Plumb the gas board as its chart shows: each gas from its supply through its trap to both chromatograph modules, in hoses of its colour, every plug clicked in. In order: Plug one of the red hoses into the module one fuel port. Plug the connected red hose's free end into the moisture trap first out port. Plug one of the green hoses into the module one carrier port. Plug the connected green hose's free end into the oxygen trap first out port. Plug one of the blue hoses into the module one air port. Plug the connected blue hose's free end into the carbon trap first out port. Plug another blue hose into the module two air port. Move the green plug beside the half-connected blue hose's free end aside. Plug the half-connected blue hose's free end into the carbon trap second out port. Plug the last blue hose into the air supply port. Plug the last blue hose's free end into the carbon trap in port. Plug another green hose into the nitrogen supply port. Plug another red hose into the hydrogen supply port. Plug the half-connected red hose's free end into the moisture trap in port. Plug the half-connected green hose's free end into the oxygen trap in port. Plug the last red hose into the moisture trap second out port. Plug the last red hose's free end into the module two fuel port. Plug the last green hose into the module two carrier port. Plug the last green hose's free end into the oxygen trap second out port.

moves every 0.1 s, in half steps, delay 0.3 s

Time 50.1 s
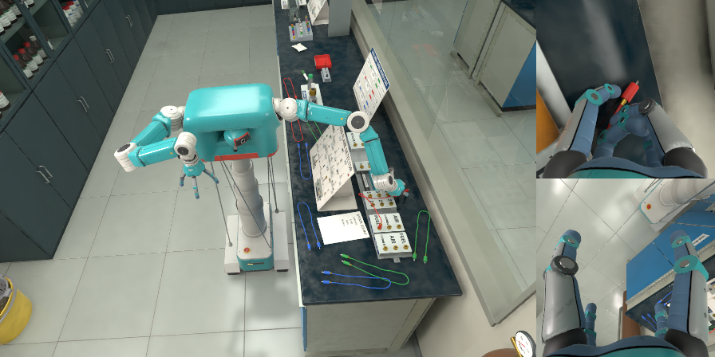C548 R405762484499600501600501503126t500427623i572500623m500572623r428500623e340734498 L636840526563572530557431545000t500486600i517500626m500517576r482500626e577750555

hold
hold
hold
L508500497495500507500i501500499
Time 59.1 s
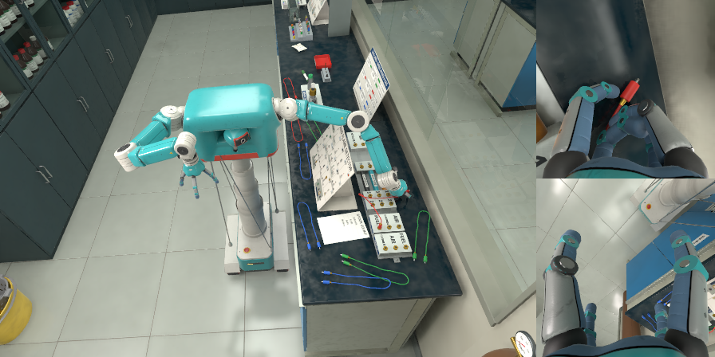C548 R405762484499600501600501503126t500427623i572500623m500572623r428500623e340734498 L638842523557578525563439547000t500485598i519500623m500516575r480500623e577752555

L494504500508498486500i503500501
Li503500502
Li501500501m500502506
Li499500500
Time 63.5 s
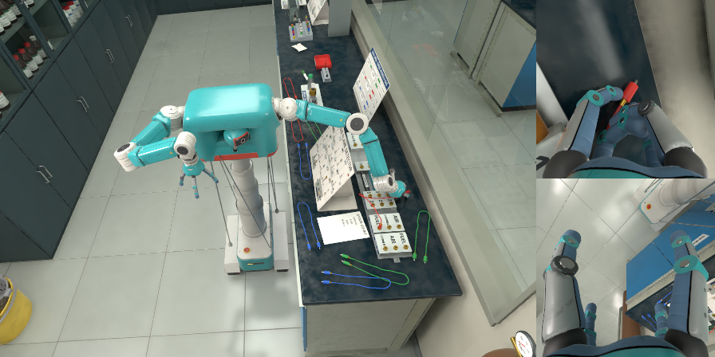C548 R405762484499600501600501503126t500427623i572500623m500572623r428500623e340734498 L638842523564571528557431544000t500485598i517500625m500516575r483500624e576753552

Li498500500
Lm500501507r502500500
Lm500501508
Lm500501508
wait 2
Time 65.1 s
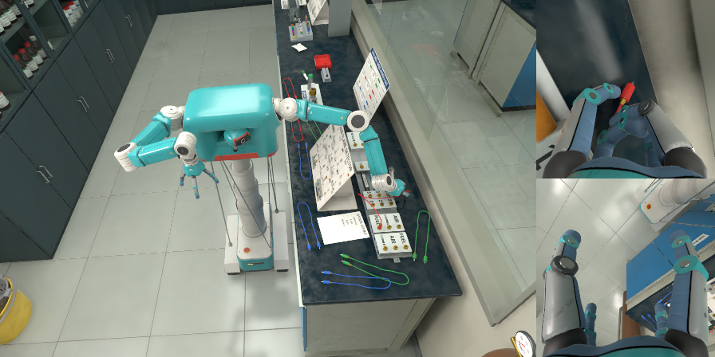C548 R405762484499600501600501503126t500427623i572500623m500572623r428500623e340734498 L636839523566569529556429542000t500485598i518500624m500516575r481500624e577751554

L495486496500500504500r499500500
L490472492501500509500
L486458487503500514500
L484452487503502519500
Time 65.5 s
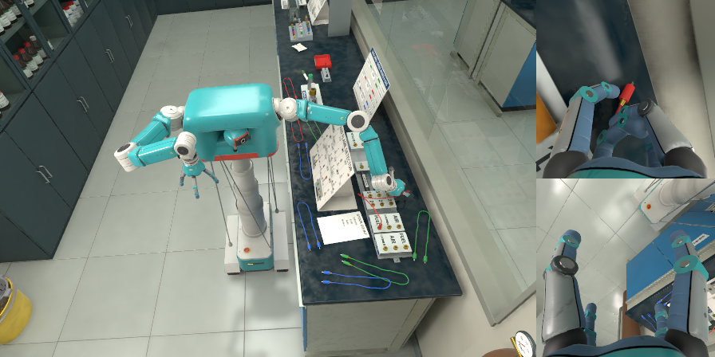C548 R405762484499600501600501503126t500427623i572500623m500572623r428500623e340734498 L636839524566569529556429542000t500485598i520500623m500516575r481500623e577750554

L489456491504502517500
L495468496505500515500
L504500500
L509534504501500503500e493520482
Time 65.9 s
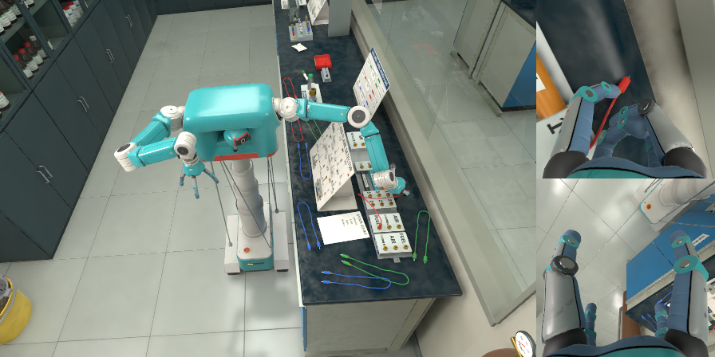C548 R405762484499600501600501503126t500427623i572500623m500572623r428500623e340734498 L633830521558576530564435540000t500485599i520500623m500516574r480500623e577744556

L510542506
L507532505
L504516506
hold
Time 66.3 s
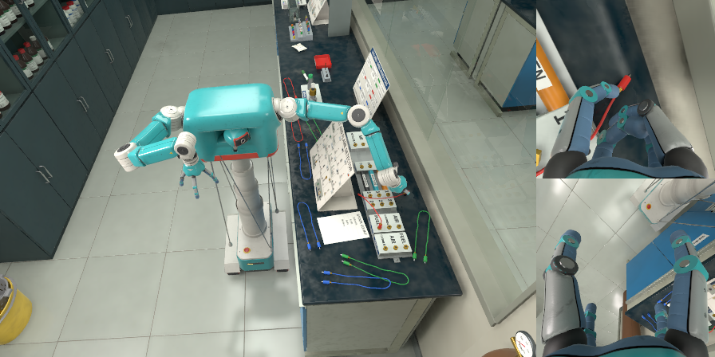C548 R405762484499600501600501503126t500427623i572500623m500572623r428500623e340734498 L634833521554578531568438539000t500485598i520500623m500516575r480500623e577747553

hold
L500498500
hold
L501500503
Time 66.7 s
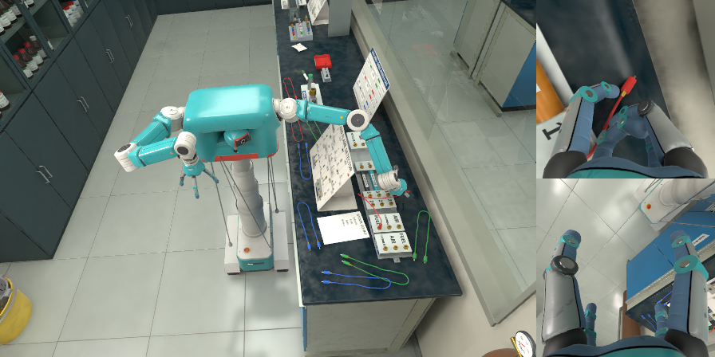C548 R405762483499600501600501503126t500427623i572500623m500572623r428500623e340734498 L635836521554578531568438539000t500485599i520500623m500516574r480500623e576749553

L507504505
L512508507500502500500
L510516506
L507522503
L504522502
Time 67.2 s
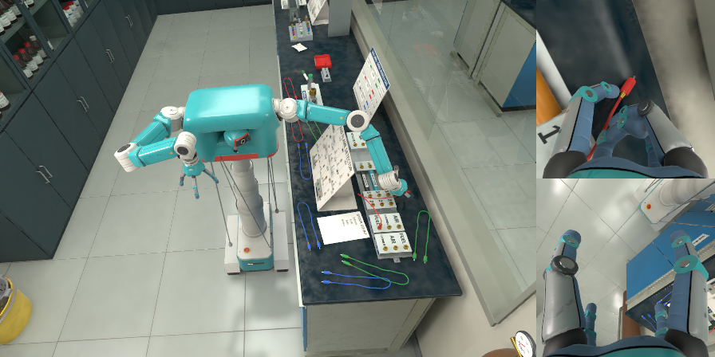C548 R405762484499600501600501503126t500427623i572500623m500572623r428500623e340734498 L636838522554578531568438539000t500485598i520500623m500516574r480500623e576750552

L503520503
L501512503
hold
hold
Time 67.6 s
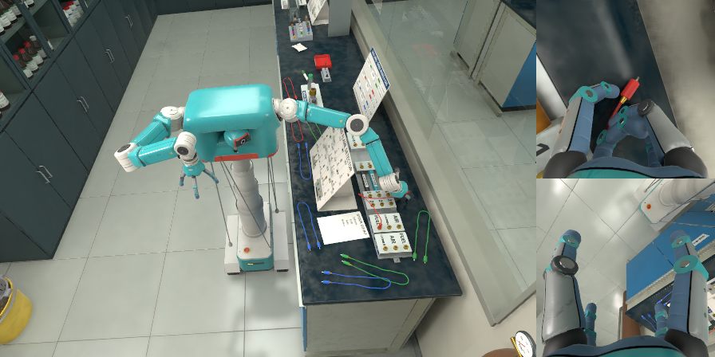C548 R405762483499600501600501503126t500427623i572500623m500572623r428500623e340734498 L638843522554578531568438538000t500484598i520500623m500516574r480500623e575754551

Li502500501
Lr499500501
L498498504500502500500
L500492506500504500500i503500501r498500501
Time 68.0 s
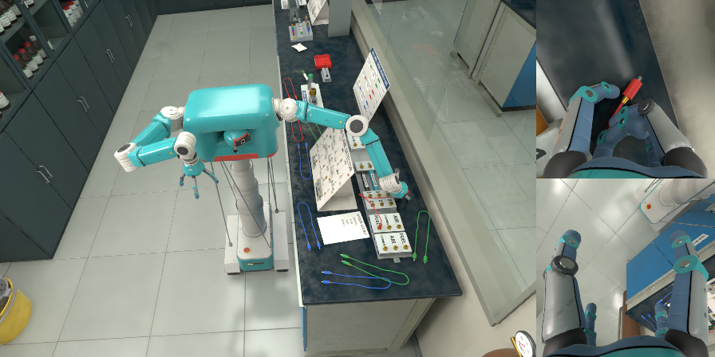C548 R405762484499600501600501503126t500427623i572500623m500572623r428500623e340734498 L638843522554578531568438539000t500485597i519500623m500516574r480500623e575755551

hold
Li501500500r500500499
Li499500499
hold
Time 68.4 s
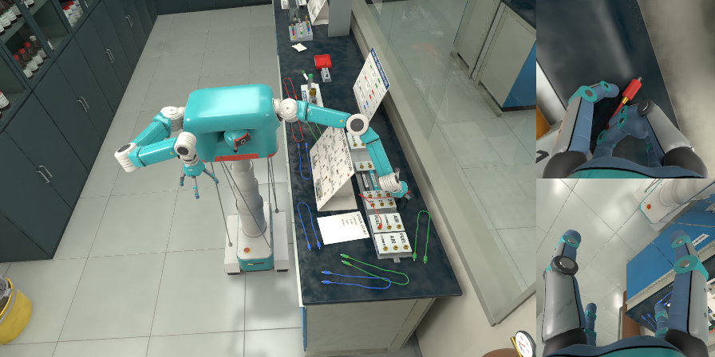C548 R405762484499600501600501503126t500427623i572500623m500572623r428500623e340734498 L638842523554578530569438538000t500484598i522500624m500516574r479500624e576753552

Li492500500r509500500
Li490500501r510500501
Li490500500r510500500
Li490500499r509500499
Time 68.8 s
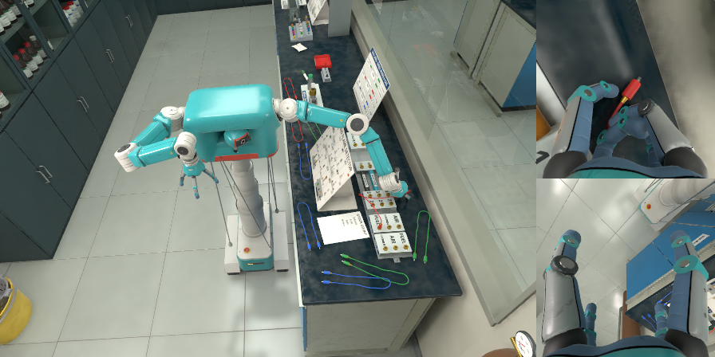C548 R405762484499600501600501503126t500427623i572500623m500572623r428500623e340734498 L638842523555578530569438537000t500484598i520500623m500516574r481500623e576753552

Lr506500499
hold
Li496500499
Li494500498r504500499
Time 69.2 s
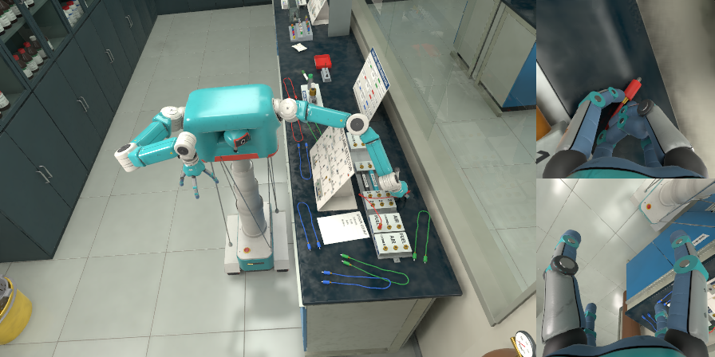C548 R405762484499600501600501503126t500427623i572500623m500572623r428500623e340734498 L638842523555578530569438537000t500485597i509500624m500516574r491500623e576753552

Li493500497r506500498
Li492500497r508500498
Li492500496r509500496
Lr509500495
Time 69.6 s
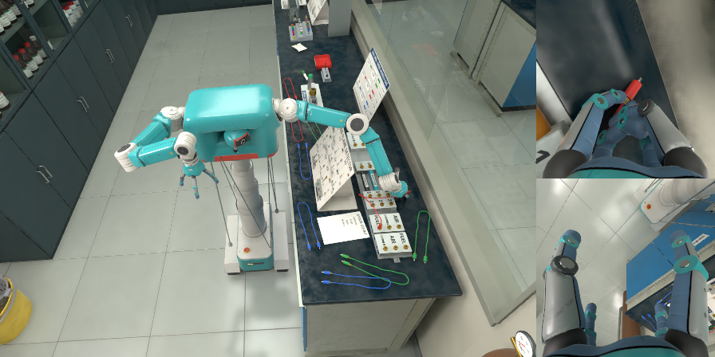C548 R405762484499600501600501503126t500427623i572500623m500572623r428500623e340734498 L638842523555578530569438537000t500484598i507500624m500516574r492500624e576753552

hold
L501496503
L501490503
L500482500
